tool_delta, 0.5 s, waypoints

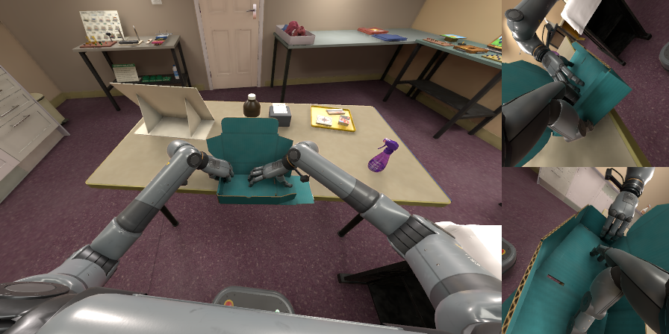R 82 590 414, -2 100 0, -100 -2 8, 96, tips 17 -37 106, 32 129 106, 6 132 107, -21 131 104. L -116 557 423, -1 96 28, -100 -1 1, 4, tips 16 -35 123, 24 -55 123, 6 -55 123, -13 -56 122. Base. Head 6 49. Camera 1309, 0 75 66, 100 0 0

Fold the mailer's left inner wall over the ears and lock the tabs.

R503495520506503501500t500500501i500501500m500488508r500500500 L495498497509483501496t501486496i500499501m500505498r500503499 B500500500 E499500
